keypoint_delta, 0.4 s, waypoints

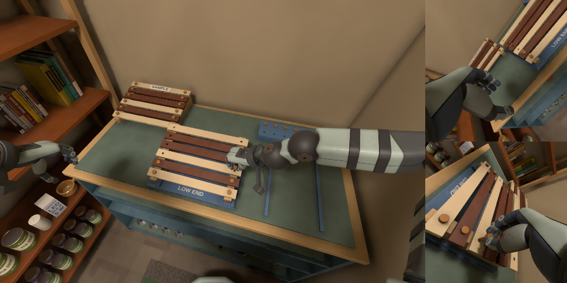R 77 541 358, 5 97 22, -86 -7 50, 7, tips 14 29 105, 21 48 105, 6 49 105, -8 37 47. L -379 413 264, 1 100 1, -34 1 -94, 45, tips 13 -11 104, 18 -68 105, 3 -68 106, -11 -68 102. Base. Head 0 49. Camera 671, 0 75 66, 100 0 0

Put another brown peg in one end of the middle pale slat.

R499501500495500504506501497t502513496i498494498m499494497r500500500 L500500500498500496501500504t500500500i500500500m500500500r500500500 B500500500 E500499
